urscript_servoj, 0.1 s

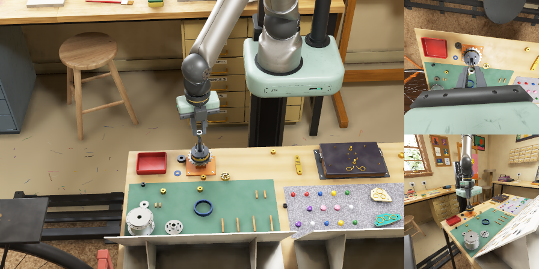R joints 23 23 -16 111 9 47 -55, 420 -275 156, 1 0 -100, -20 98 0, 16. Torso joints 531. Base. Camera 1534 -255 1266, -70 -1 -71, 2 100 -3
servoj([0.3928, 0.4002, -0.2834, 1.9329, 0.1506, 0.8221, -0.9541])
rq_move(218)
set_torso([0.531])
set_base([0.000, 0.000, 0.0000])

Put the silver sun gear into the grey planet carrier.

servoj([0.3988, 0.4211, -0.2769, 1.9450, 0.1594, 0.7902, -0.9619])
rq_move(231)
